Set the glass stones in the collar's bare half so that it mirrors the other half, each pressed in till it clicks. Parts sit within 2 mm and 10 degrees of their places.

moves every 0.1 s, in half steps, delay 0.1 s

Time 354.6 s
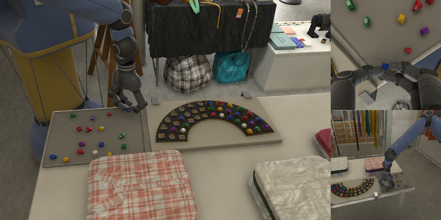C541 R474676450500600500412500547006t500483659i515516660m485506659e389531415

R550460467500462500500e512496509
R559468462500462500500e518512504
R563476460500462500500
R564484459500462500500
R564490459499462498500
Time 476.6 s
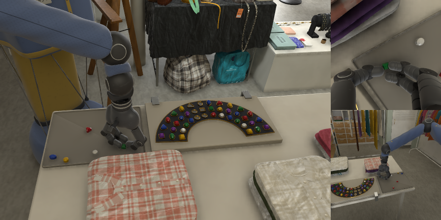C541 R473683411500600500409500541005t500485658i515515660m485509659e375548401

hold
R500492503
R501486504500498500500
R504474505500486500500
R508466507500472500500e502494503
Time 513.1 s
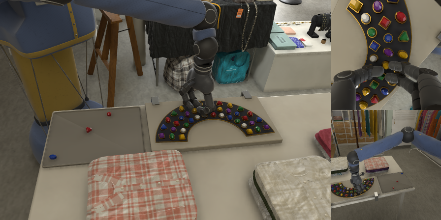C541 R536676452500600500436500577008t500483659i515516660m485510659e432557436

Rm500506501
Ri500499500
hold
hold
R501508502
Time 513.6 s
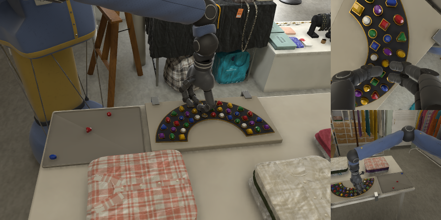C541 R536674452500600500436499577013t500481659i515517660m485517660e432557436

R503520500
R503520500
R501510502
R500500503499500498500
hold
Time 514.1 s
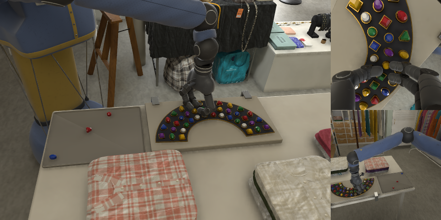C541 R537678452500600500436500577013t500481659i515517660m485517660e433559436

hold
hold
Rt500505500i500495500m500496500
Rt500506500m500495500
Ri500495500
Rt500500499i500500499m500495500
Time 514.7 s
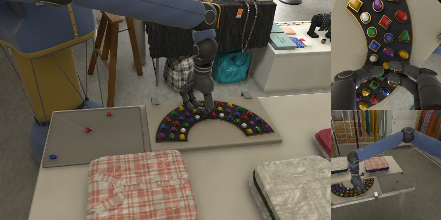C541 R537678452500600500436500577007t500485660i515515661m485513660e433559436

Rt500499499m500495500
Rm500495500
Rt500502499i500497499m500500499
Rt500504499i500496499m500500499
Rm500501499
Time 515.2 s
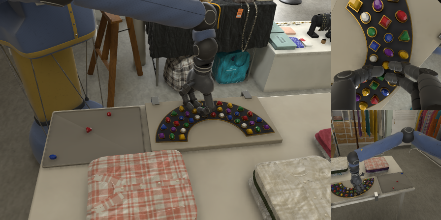C541 R537678452500600500436500577005t500484659i515515660m485509659e433559436

Rt500504498i500496498
R498498501500502500500i500495498
R498498501500510500500
R501498502500518500500
R501498502500522500500
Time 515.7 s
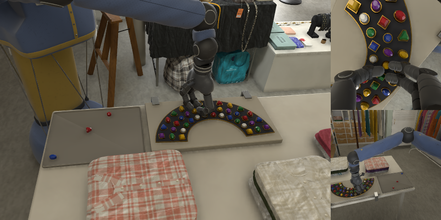C541 R537678452500600500442500581005t500485659i515515661m485509659e433560436

R500498500500522500500
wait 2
Rm500497499
hold
Rt500502499i500496499
R500496503t500501500i500499500m500499500
R500492503t500499500i500501500m500501500
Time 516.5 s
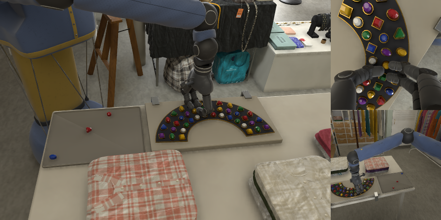C541 R537678452500600500449500586006t500484659i515515661m485511660e432561435

R498482504t500498500i500503500m500503500e503488508
R498474504t500496500i500504500m500504500
R498478504t500497500i500502500m500505500
Ri500500499
Rt500500499
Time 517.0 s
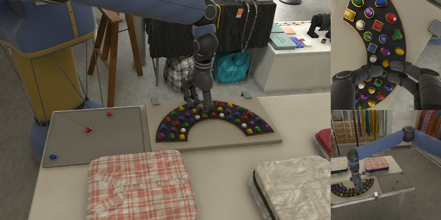C541 R536674452500600500450500586014t500481659i515518661m485516660e432558436

hold
Rt500506499i500495499m500496500
R500498503i500495500m500495500
R500500503t500505500i500495500
Rt500503500i500495500m500495500
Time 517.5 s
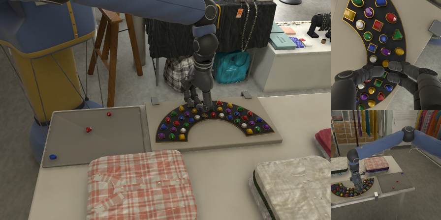C541 R536674452500600500450500586004t500487658i515513660m485513660e432558436

R500502503t500503500i500495500m500495500
Rt500503500i500495500m500495500
R500502503t500504500i500496500
Rt500500499i500499500m500499500
R498500501t500503498i500497498m500497498
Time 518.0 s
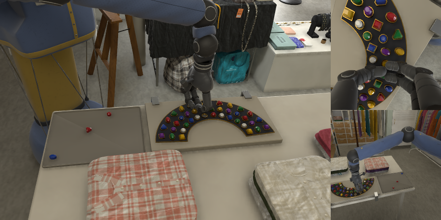C541 R536675452500600500450500586000t500491658i515508660m485507660e432558435

R498502501t500506496i500495497m500494497
R500504503t500508496i500493496m500493496
R501506502
R501508502t500503499i500497499m500497499
R500516503t500499501i500501501m500500501
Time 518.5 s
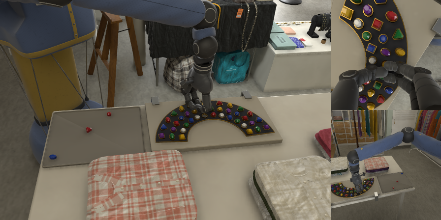C541 R536677452500600500450500586000t500494656i515504657m485505658e432559435

R500524503t500501500i500499501m500498500
R500534503t500504498i500497499m500496498
R500540503t500506498i500496499m500495499
R500540503i500496500
R500534503t500505500
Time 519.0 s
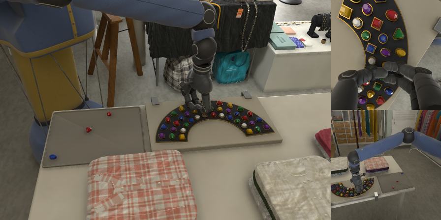C541 R536678452501600500450501586000t500494654i515504655m485504656e432561435

R500518503
R500500503
R500482503
R498468501
R492460503m500496498
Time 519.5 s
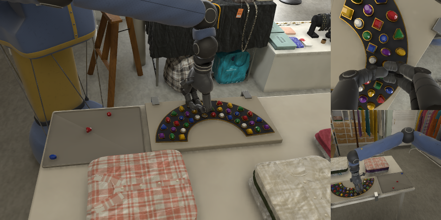C541 R537675452500600500450500586000t500494656i515504658m485504659e432559435

R488462504t500504499i500497499m500497499
R492478503
Rt500503499i500498499m500498499
Rt500502499i500499499m500499499
Rt500501499
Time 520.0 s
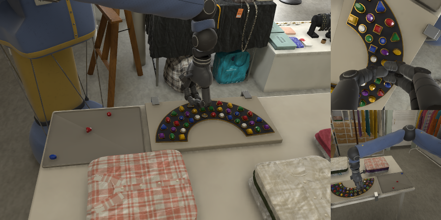C541 R535670452500600500450500586000t500494657i515505659m485505659e430556435

Ri500499500m500500499
Rt500499500i500500501m500501500
hold
R492496503t500499500i500501500m500501500
R478488501t500494501i500506500m500506501
R458484501500498500500t500488501i500512500m500512501
R438486502500494500500t500487501i500514500m500513500
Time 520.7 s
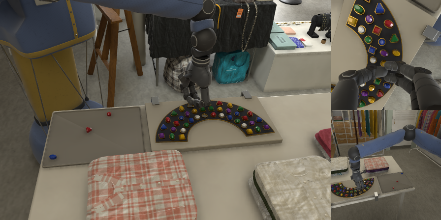C541 R532669452500600500450500586000t500490658i515508660m485508660e426554431

R421494502500494500500m500510500e446484455
R407498503500494500500
R398498502501494502500
R396498501501494502500
R396496501501492502500
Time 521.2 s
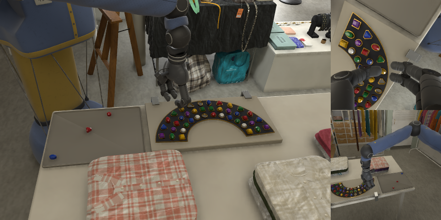C541 R510668451501600500445501583019t500478659i515520660m485520660e408550417

R394498503500492503500
R393498501500494503500e425490461
R394498503501494502500e422492464
R396500501501494502500e419496463
R396504501501494502500
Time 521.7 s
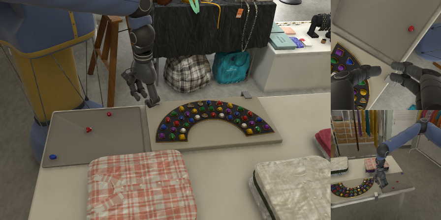C541 R482668451501600500440501580020t500478659i515520660m485520660e386547406

R400512501501494502500
R408522502502492503500
R427532503501492504500
R447536503500494503500
R467534503498494501500
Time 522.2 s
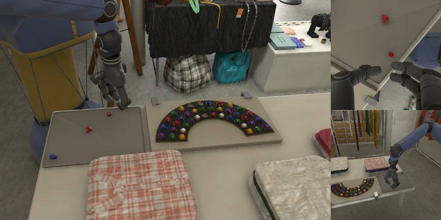C541 R459674451501600500435500576020t500478659i515520660m485520660e371551399

R484526502500496500500e492514493
R494516502501498502500
hold
hold
hold
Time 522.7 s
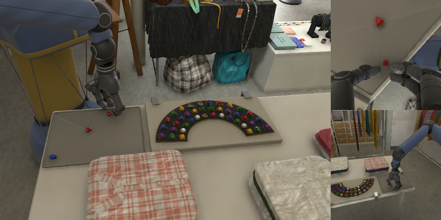C541 R455679451500600500433500574020t500478659i515520660m485520660e370552398

R498510501500498500500
R498520501500496500500
R498520501
R501512502
hold
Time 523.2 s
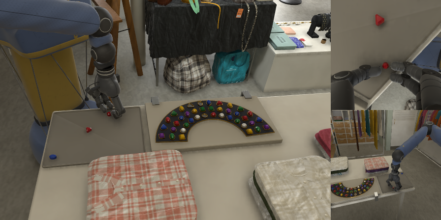C541 R455683450500600501432499573020t500478659i515520660m485520660e371555398

hold
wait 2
Rt500505500i500496500m500496500
Rt500506500m500495500
Ri500495500m500495500
Rt500504500i500495500m500495500
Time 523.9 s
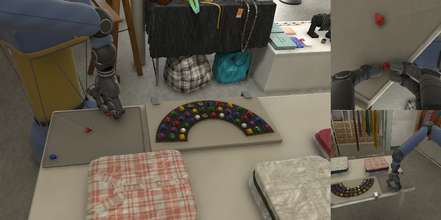C541 R455683450500600501432499573012t500483659i515517660m485517660e371555398

Rt500503500i500495500m500495500
Rt500498500i500500501m500495500
Rm500495500
Rm500495500
Rt500502499i500498499m500500499
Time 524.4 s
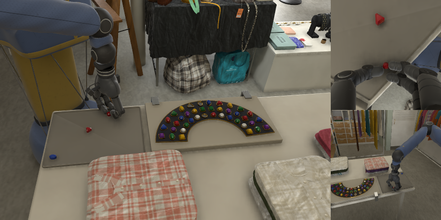C541 R455683450500600501432499573008t500483659i515515661m485510660e371555398

R500498503t500504498i500497498m500500498
Rt500505500i500494499m500498500
Rt500501500i500499500m500500501
Rt500502499i500497499m500499500
Rt500503498i500497498m500499499
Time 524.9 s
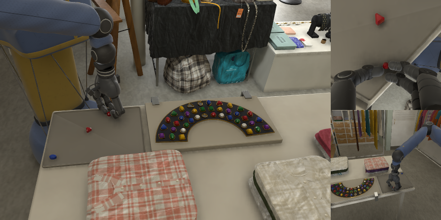C541 R455683451500600501432499573005t500484659i515515661m485508659e371555398

Rt500504498i500496498m500498499
R500492503
R501482502
R508468501499504498500
R518456501499508498500
R540450500500508500500
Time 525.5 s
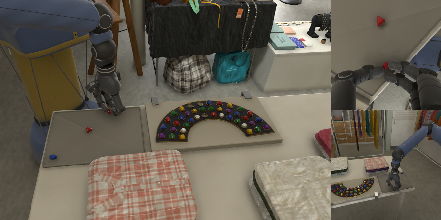C541 R457678450501600500434500575004t500484659i515515661m485507659e371552398

R562450498498508501500e539472521
R583458497498510501500e559476528
R596466497500510500500e569486531
R603480497500510500500
R605490496499508498500
